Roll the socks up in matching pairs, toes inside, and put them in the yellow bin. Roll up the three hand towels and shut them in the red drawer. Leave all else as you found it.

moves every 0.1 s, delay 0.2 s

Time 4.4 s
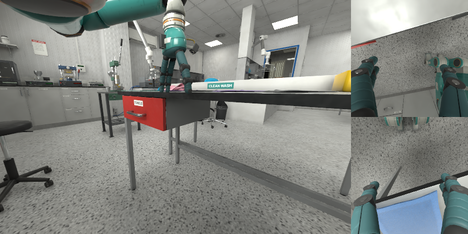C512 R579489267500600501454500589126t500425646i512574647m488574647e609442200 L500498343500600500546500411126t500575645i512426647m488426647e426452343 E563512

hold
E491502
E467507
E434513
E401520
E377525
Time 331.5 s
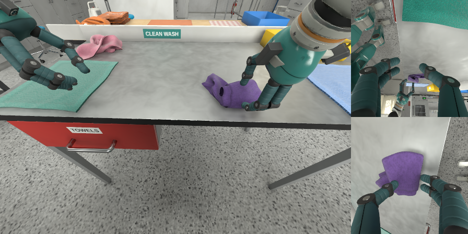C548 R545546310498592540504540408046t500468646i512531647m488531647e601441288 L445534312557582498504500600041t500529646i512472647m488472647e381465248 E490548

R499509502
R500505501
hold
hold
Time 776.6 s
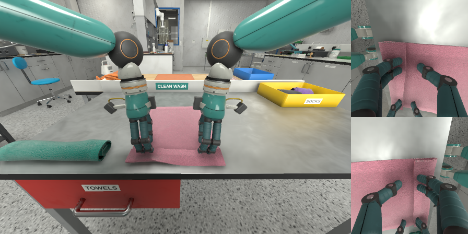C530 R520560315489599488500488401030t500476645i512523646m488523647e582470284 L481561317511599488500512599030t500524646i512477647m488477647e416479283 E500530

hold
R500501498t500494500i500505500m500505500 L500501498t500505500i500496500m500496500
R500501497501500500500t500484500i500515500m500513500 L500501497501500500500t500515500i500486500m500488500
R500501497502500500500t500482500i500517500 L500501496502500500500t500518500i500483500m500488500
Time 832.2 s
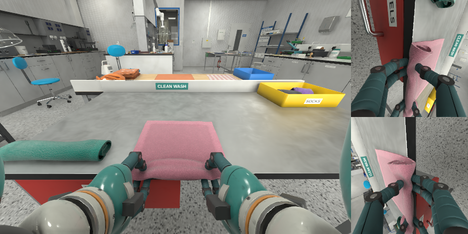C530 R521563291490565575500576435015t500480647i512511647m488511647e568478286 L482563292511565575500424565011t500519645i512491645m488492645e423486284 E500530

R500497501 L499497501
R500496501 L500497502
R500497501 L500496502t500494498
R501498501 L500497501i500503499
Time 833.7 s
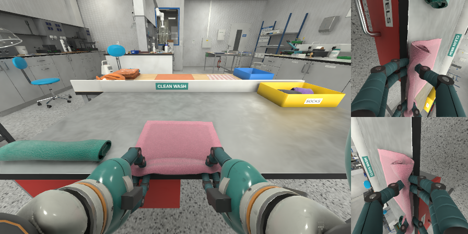C530 R521560292490566575500575434007t500481645i512505645m488505646e570475287 L482561293510566575500425566009t500517645i512491645m488492645e422483284 E500530

R500490506482500500500 L500490505483500500500
R500492506481500500500 L500492505482500500500
R500494506481500500500 L500493505481500500500
R501494506482500500500 L500493506481500500500
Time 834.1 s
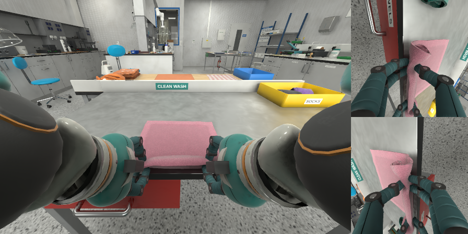C530 R521557293490580559500559419006t500482645i512506645m488505646e575460286 L482557295510580559501441581008t500517644i512491645m488492646e417470284 E500530

R501494506481500500500 L500494507481500499500i500504499
R501496506481500499500t500506498 L500495507482500499500
R501496506481500499500 L500496507482500500500t500495499
R500497506481500500500 L499497507482499500500
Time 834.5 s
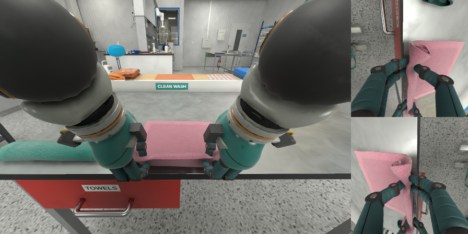C530 R521555295490592538500538407006t500483645i512506646m488506646e579447283 L482555296510592537501463593008t500516644i512491645m488491646e413459282 E500530

R500497508482501501500 L500497507482499500500m500505498
R500498507482501501500e504507502 L500498507481499500500i500505498e505501502
R501498506481501500500e508517503 L500498507481499500500
R501498506481501500500e509525505 L500498508482499499500
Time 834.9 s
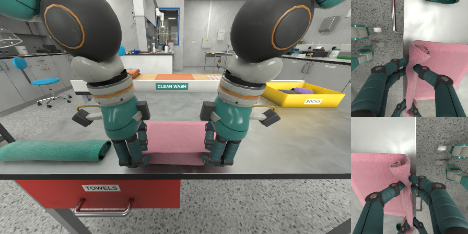C530 R521553298490599509499509400006t500483644i512506646m488506647e576441282 L482553300510599509499492600008t500515644i512490646m488491646e414455282 E500530

R501498506481501501500e506527505 L500499508482499499500t500495498
R500500506481501501500 L500500508482499500500
R500499508481501501500 L500500509482499500500
R501502508482502501500 L499502509482498499500
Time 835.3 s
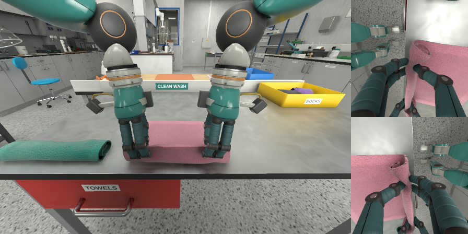C530 R521552301489598482497481402006t500484644i512506646m488507647e579450283 L482553302511598481497519598007t500515644i512491646m488491646e417460284 E500530

R500503509482502501500 L499503510482498499500
R500503510482502501500 L500503511483498499500t500496499
R501504511483502501500 L500505512484498499500
R501504511485502500500 L500506512485498499500
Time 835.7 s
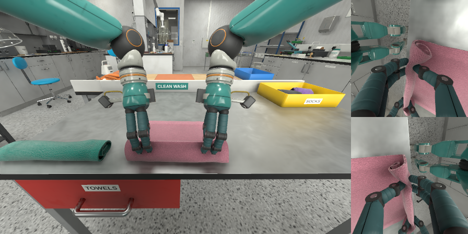C530 R521552304487590459496459409005t500484644i512506646m488507647e575463286 L482552305513590459496542591007t500515644i512490646m488491646e424470286 E500530

R501505509489502500500 L500506511489498500500
R500504507493502501500 L499505508493499500500
R500502504497501500500
hold
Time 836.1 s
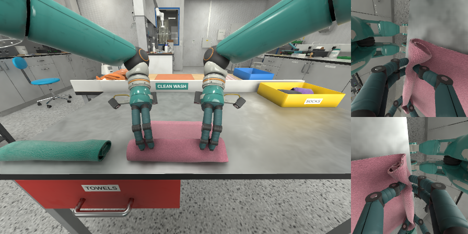C530 R521554308485577438494437423005t500484644i512506646m488507647e564477286 L482555310516577438494564577007t500515644i512491646m488491646e438482286 E500530

hold
R501500500500500500500
R501501501501500500500 L500501501
R501504503505499500500t500500499i500502500m500501499 L499503504505500501500t500501500i500499499m500499499
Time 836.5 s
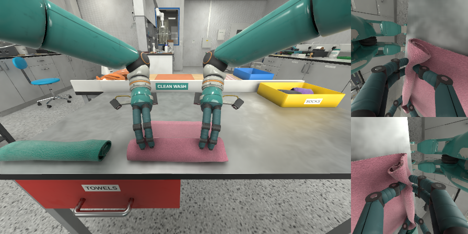C530 R521554309484575436493435425005t500484644i512506646m488507647e561480286 L482555311516575436494566575007t500515644i512491646m488491646e442485286 E500530

R501506506510499499500t500492501i500514501m500513500 L498504506511501501500t500509501i500489500m500488500e482484503
R501504507513499498500t500487502i500521501m500521500 L498502506513501501500t500514501i500482500m500481500e478479503
R501501506514499499500t500487501i500521500m500521499 L499500505513501501500t500514501i500482501m500481501e479480501
R500499505514498499500i500513500m500513500 L501499505514501501500m500488500e481481500
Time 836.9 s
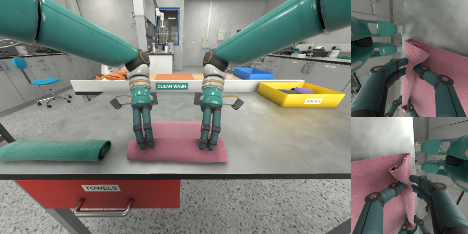C530 R521556311485580442494440420011t500482644i512510646m488510647e564478287 L482556313515580442494559580012t500517644i512488646m488488646e438481286 E500530

R500499505514499499500t500496500 L501499505514501501500t500504500i500495500m500495500e483482499
R500500505513499499500t500499500 L500501503513501501500t500501500m500499500e485484499
R500501505513498500500 L500501504513501500500
R500501505514498500500 L501500505513501500500
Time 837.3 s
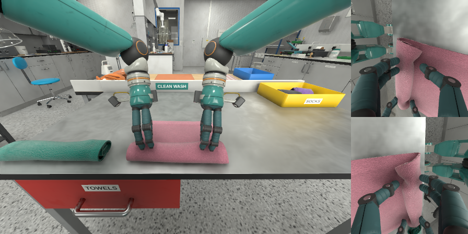C530 R521556314487590459495458409042t500469645i512529647m488529647e571469287 L481556315512590459495542591042t500531645i512471647m488471646e430473287 E500530

R500501505514499499500 L500501504513502501500
R499500504513499499500 L500501503513502501500
R499500504513499500500 L500500503513501500500
R500500503510498500500 L500499503510501500500
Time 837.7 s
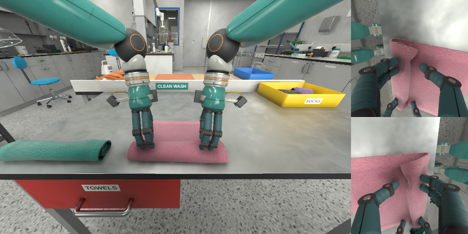C530 R521557316489597478497478403043t500469645i512529647m488529647e575462286 L481557317511597478497523597043t500531645i512471646m488471647e425467286 E500530

R500499502506498500500i500499500 L501499502506501500500e498490499
R500500502503499500500 L501499502503502500500
R500499503502499500500 L500500502
R500498501 L500498501501501500500
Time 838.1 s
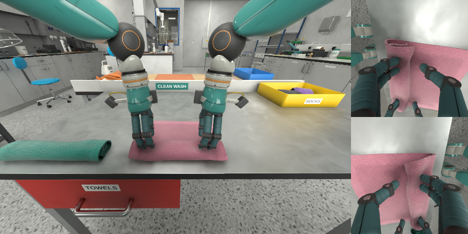C530 R521556317489599492499492400043t500469645i512530647m488529647e577457285 L482557319510599492499508600043t500531645i512471646m488471647e422463286 E500530

R500496500502500500500 L500496500502500500500
R500493499503500500500i500499500 L500493499503500500500
R500491499503500500500 L500491499504500500500
R499490499504500500500 L500490499504500500500
